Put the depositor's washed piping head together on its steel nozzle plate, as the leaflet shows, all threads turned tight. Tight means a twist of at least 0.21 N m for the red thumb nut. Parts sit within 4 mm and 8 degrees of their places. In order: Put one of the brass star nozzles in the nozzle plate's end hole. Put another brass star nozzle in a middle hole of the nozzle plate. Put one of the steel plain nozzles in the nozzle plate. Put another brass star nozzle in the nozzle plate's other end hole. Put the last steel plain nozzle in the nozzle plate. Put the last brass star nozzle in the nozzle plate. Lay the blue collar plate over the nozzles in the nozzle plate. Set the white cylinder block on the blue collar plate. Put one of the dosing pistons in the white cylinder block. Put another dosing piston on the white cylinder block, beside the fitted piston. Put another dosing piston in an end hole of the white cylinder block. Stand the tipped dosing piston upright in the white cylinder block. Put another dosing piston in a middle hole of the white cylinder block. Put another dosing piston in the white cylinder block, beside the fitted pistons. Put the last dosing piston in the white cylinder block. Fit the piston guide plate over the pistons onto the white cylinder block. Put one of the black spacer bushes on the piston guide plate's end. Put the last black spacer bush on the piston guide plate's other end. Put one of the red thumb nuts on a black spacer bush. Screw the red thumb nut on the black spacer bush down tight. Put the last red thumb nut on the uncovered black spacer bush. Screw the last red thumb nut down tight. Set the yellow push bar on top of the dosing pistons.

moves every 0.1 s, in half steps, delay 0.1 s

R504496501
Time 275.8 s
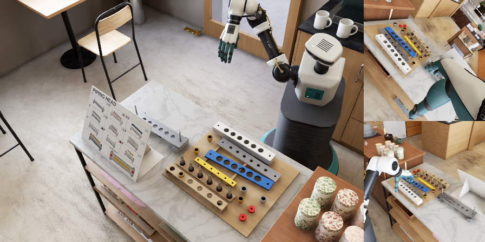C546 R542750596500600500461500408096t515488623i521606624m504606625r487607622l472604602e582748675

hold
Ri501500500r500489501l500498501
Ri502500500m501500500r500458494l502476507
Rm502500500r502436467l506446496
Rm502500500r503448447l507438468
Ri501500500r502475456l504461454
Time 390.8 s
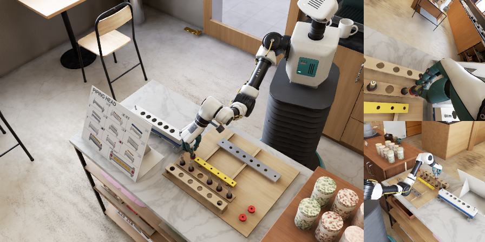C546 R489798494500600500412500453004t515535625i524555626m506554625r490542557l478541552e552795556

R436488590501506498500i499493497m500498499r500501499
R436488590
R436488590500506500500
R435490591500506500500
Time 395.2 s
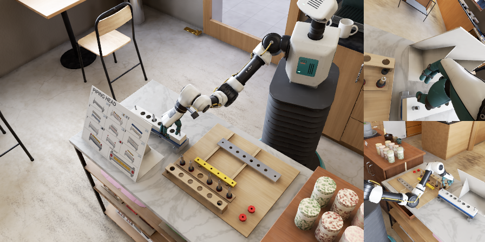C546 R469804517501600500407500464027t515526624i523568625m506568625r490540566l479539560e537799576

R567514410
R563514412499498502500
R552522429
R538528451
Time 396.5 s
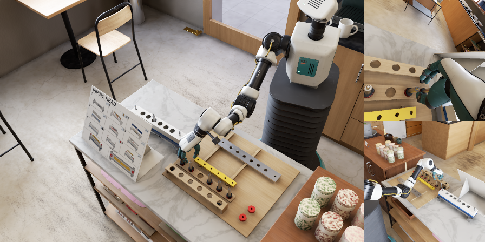C546 R488813491500600499407500463027t515525624i523568625m506568625r490540566l479539560e556799557

R503532502502500501500t500504500i500495500m500495500
R503524502
R503514499i500495500m500495500
Rt500503500i500494500m500495500
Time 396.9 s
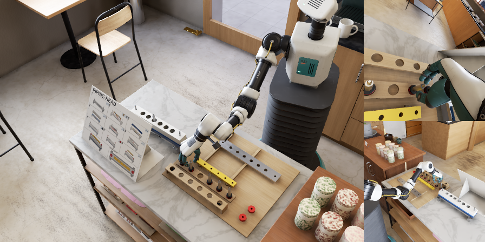C546 R488820491500600500407500462021t515528624i523565626m506564625r490540566l479539560e557802559

R503500502t500503500i500495500m500495500
Ri500494500m500495500
Rt500503500i500494500m500495500
Rt500503500i500494500m500495500
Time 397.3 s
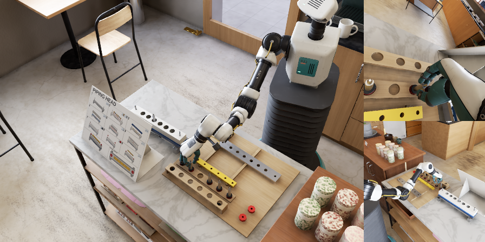C546 R488822491500600500407500462012t515531624i523558626m506559625r490540566l479539560e557802559

Rt500504500i500494499m500495500
Rt500499500i500498499m500495500
R502496501t500504499i500497499m500499499r500500499
Rt501509498i499496499m500498498r500500497l500500498
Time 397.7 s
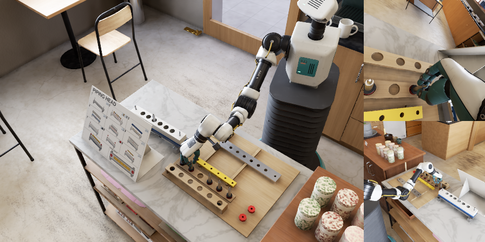C546 R488822491500600500407500462006t515532625i524553626m506554626r490540566l479539560e557802559

Rt501511497i499496499l501500497
R502488501t501508498i499497499r500500497
R502478501i499495498m499496498r500500497l501501497
R503468502m499495498r500500497
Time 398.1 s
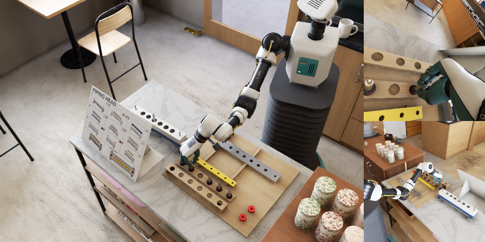C546 R488821491500600500407500462005t515534624i524553626m507555625r490540563l479539557e557802559

R503462502r500500497l500500498
R503452499r500500497l500500498
R503450499
R503466502
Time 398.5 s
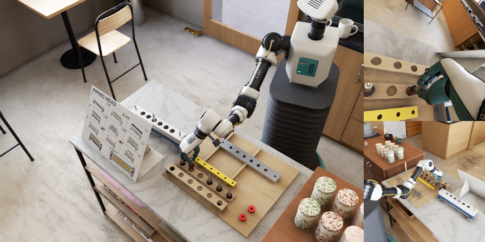C546 R488814491500600500407500462004t515534624i524553626m506554625r490540560l479540554e556799557

R503486502t501508498m500497499r500501499l500501498
hold
hold
R493474515r499501499l500501499
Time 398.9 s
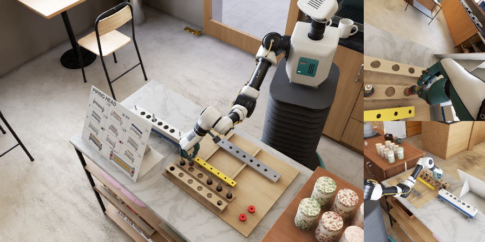C546 R488810491500600500407500462004t515534624i524553626m506554625r490541558l479541552e555798556

R480450532500502500500
R466434550498504499500
R457434560
R449444572501504498500m500496498r500501499
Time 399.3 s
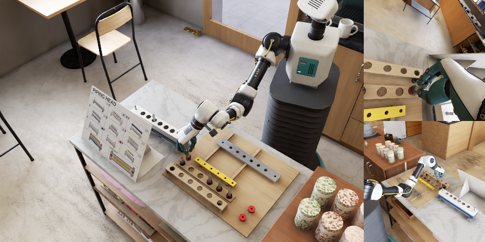C546 R484803496500600500407500464004t515534624i524553626m506554625r490542557l478541551e551796558

R445460579501506498500
R441470581500506500500
R440474583500506500500
R442474584500506500500
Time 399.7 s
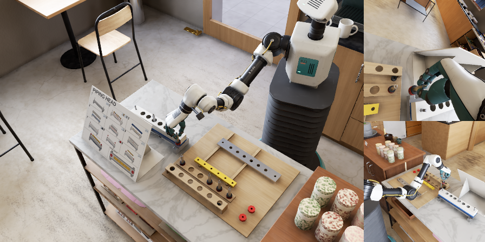C546 R472794512501600500406501467004t515534624i524553626m506554625r490542557l478542551e539793567

R441474586500506500500t501509497i498495498
R440476583500506500500
R440478583501506498500
R440478583500506500500r500501499
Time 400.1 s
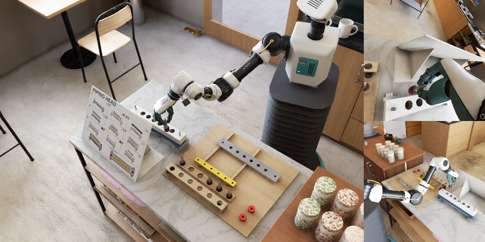C546 R459790529501600500404501471004t515534624i524553626m506554625r490542557l478542551e528790581

R440478583500506500500
R441482586500506500500
R442490584500506500500
R447516576500506500500
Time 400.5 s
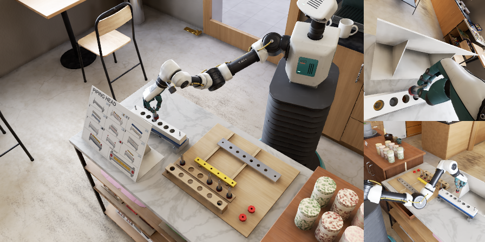C546 R446787547502600500403502475004t515534624i524553626m506554625r490543556l478542551e520784594

R455542564t502510497
R470554543i498494498
R487548525501502503500m499495498
R498526511t502511497
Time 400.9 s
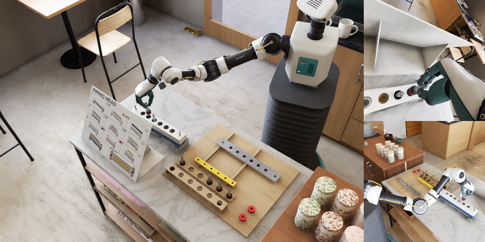C546 R436794560503600500403503478004t515534624i524553626m506554625r490543556l478542551e517782607

R502506504i499493498
R504496500500500500500
R504496500
hold
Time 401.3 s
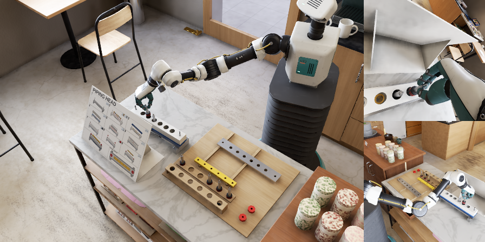C546 R435798561502600500402502478003t516534624i524553626m506553625r490543556l478542551e518783610

R502496501t501507498i498495498m500497498
R502504501501500498500
R503514499502500497500
R503524499r500500501
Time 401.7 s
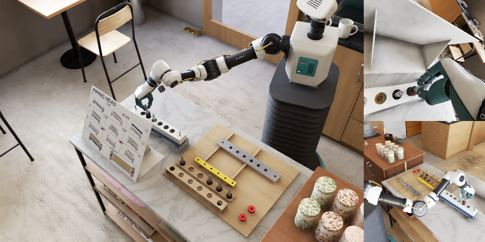C546 R435799561503600501402503478004t516534624i524553626m506553625r490543556l478542551e518783609

R502530501
R504536505
R504540505t500506498i499495498m500498499
R502530504t499502499i500498499m500499500
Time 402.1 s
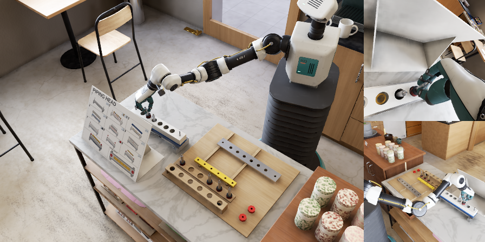C546 R435804561503600501402503478003t517534624i524553626m506553624r490543557l478542551e519785609

R502520504t499498500i500501500m500501500
Rt499496500i500502500m500504500
R505502503t500495500i499504499m500506500
Rt499488501i499511499m500513501r500499502l500499501
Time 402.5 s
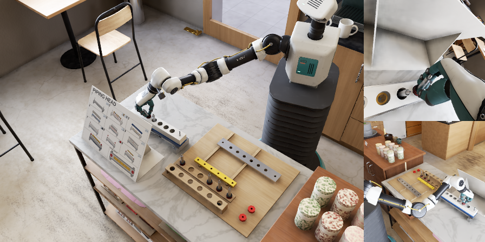C546 R435808561504600501402504478006t517534623i525556626m506554624r490543557l478542551e519786610

Rt498486501i499514499r500498506l501498505
Rt498487501i499510500r500499504l500499504
Rt499499500i500503500m501503500l500499503
Rt500505500i500499500r500500502l500500502
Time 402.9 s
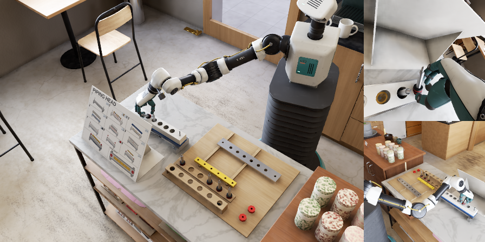C546 R435809561504600501402504478032t515520624i523569625m506566625r490541561l479540555e519787610

R504480500t500506500m500501500
R506452499m500501500
R516438482r500500502l500500502
R538448451
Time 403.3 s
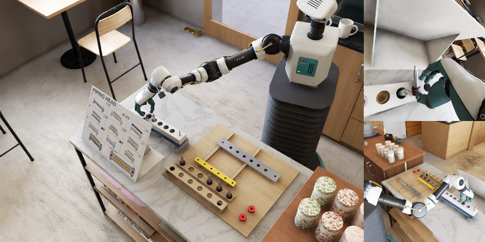C546 R435805561504600502402504478028t515525624i523568625m506568625r490541563l478540557e519785609

R558472423499500502500
R567492412r500499501l501500501
R568504411499498502500
R567510412r500499501
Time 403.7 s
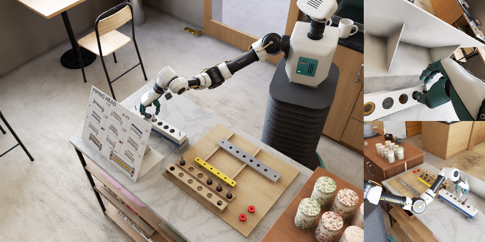C546 R445799547503600501402503479028t515525624i523568625m506568625r490541565l478540559e522789597

R566510411499498502500
R567512410
R568514411499498502500
R567516412
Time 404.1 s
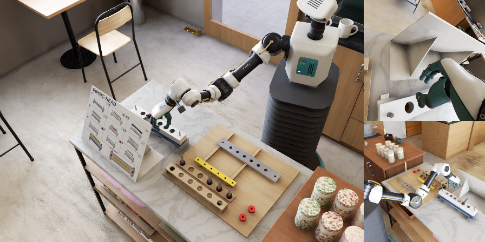C546 R458802528502600500403502477028t515525624i523568625m506568625r490540566l479540559e531795581

R566516411501498503500
R566518411501498503500
R559522422499498502500
R546528442
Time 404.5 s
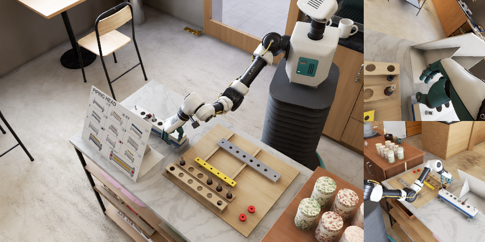C546 R472806509500600500403500476028t515525624i523568625m506568625r490540566l479540559e543797566

R527526465
R513514487
hold
hold
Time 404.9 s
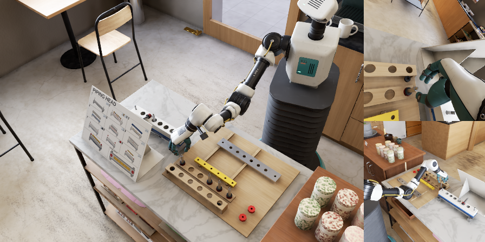C546 R478812500500600500403500475028t515525624i523568625m506568625r490540566l479540559e549798561

hold
R503496499
R503502499
R503518499499498502500
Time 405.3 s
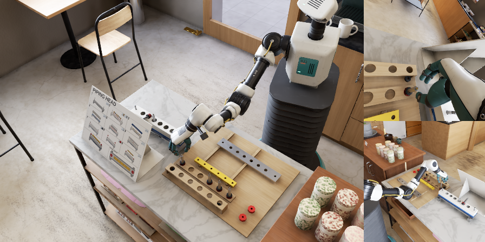C546 R478812500500600500403500475028t515525624i523568625m506568625r490540566l479540559e549798561

R503530499
R503536499
R504532500t500505500i500495500m500495500
R503522502
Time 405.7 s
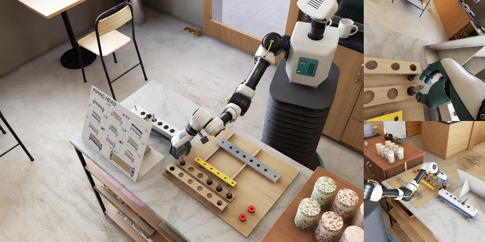C546 R478819500500600500403500475027t515525624i523568625m506568625r490540566l479540559e550800563

R503512502t500505500i500495500m500495500
Rt500504500i500495500m500495500
R502498501t500504500i500495500m500495500
Rt500504500i500495500m500495500
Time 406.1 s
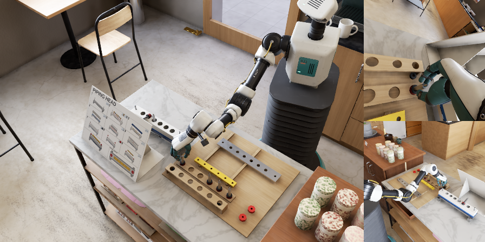C546 R478822500500600500403500475015t515531624i524561625m506561625r490540566l479540559e551802564

Rt500505500i500495500m500495500
Rt500505500i500495500m500495500
Rt500501500i500495500m500495500
Ri500494500m500500499
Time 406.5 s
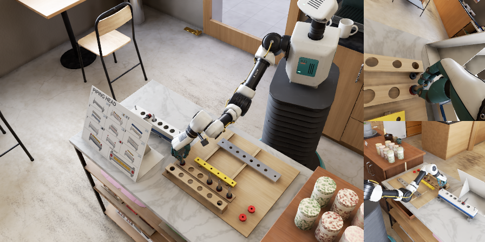C546 R478821500500600500403500475006t515535625i524556626m506557626r490540566l479540559e551802564

Rt500507498i500498499m500498498
Rt501512496i499498498m500496498r500500498l500500498
R502492501t501513496r500500497
R503484502t501509497l501500497
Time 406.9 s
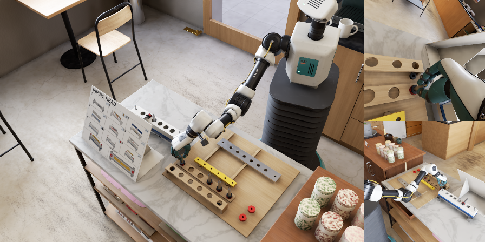C546 R478822500500600500403500475004t515536624i524555626m507557626r490540565l479540558e551802564

R504474500t501507498i499496499m499495498r500500497
R503464499m499494497r500500497l501501498
R503456499t501508498l500500498
R503450502i499496498r500500497l500500498
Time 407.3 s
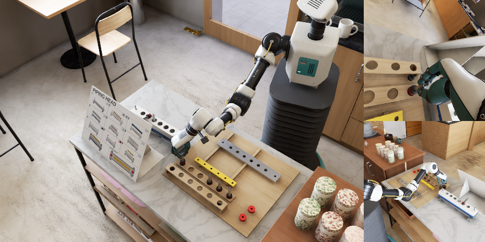C546 R478817500500600500403500475004t516536624i524555626m506556626r490540561l479540555e550801563

R503456502i499496498l500500498
R502474501r500501497l500501498
Rt500509497l500501498
Rl500501498
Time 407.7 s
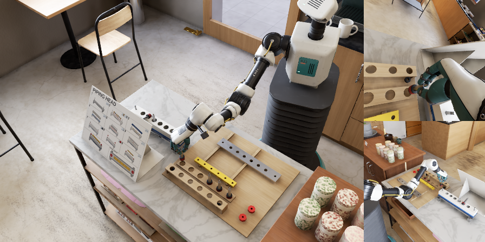C546 R478810500500600500403500475004t516536624i524555625m506556625r490541558l479541553e549798561

R503496502t500510497r499501498
Rl500501499
Rr500501499
Ri499495499r500502499
R501494503
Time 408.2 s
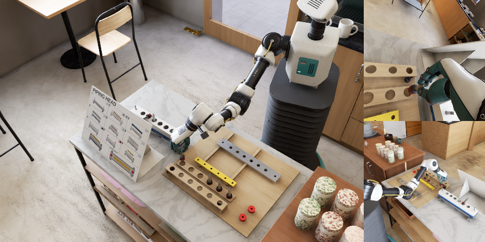C546 R478810500500600500403500475004t515536624i524555625m506556625r490542556l478542551e549798561

R487484520t501510497i499495498
R471472546
R455462566
R447456580500502500500
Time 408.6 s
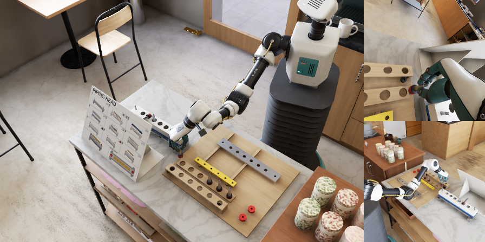C546 R475808504500600500403499475004t515536624i524554625m506556625r490543556l478542551e546797563

R442454584
R442454584
R443454582500502500500
R444454585
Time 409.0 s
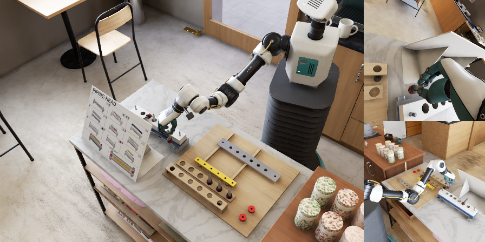C546 R462799521500600500403499475004t515536624i524554625m506556625r490543556l478542551e534795575

R441454586500502500500
R441458586
R441460586500502500500
R440460587
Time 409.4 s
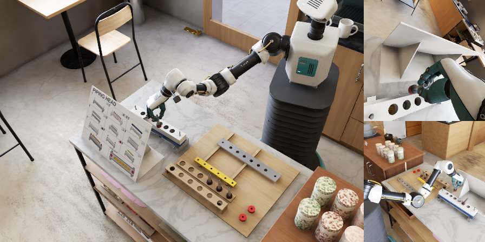C546 R450791538500600500403500477004t515536624i524554625m506556625r490543556l478542551e524788588

R440470587
R440484590500502500500
R445512583
R450538575499502502500
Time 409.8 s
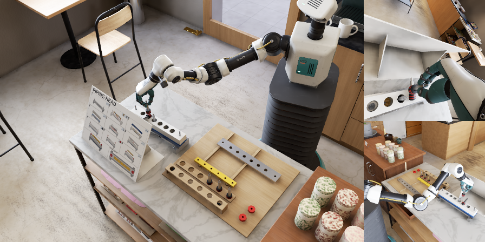C546 R436786557501600500403500478004t515536624i524554625m506556625r490543556l478542551e517780601

R467554552
R485552528
R496532510
hold
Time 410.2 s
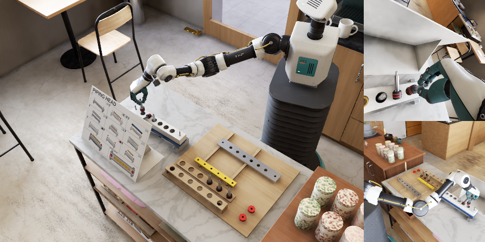C546 R428796568500600499402500479004t515536624i524554625m506556625r490543556l478542551e516779612

R503496502
hold
R503496502
R503506502
